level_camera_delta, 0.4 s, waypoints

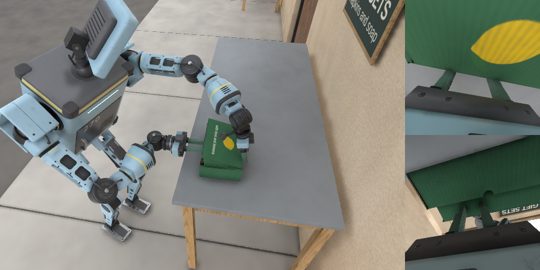R -7 876 795, 99 0 -15, 15 -1 99, 30. L 189 913 784, 19 98 -3, 13 0 99, 70. Base. Camera 973, 0 71 70, 100 0 0

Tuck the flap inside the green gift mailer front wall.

R494494503500501505503 L497503499500500501500 B500500500
